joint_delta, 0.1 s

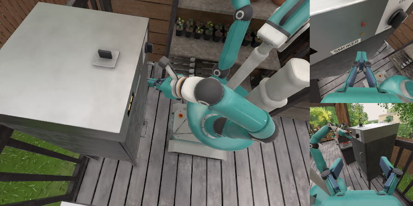R joints 40 -4 66 75 109 107, 357 -312 1205, 45 89 -7, 89 -45 -8, 96. L joints -15 -4 71 -1 69 156, 468 202 1138, 67 -41 -62, -52 -86 0, 0. Torso joints 288. Camera 434 525 1627, 2 -44 -90, -99 -15 5

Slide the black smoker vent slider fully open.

R514485566486498444500 L504494518503488496500 T523
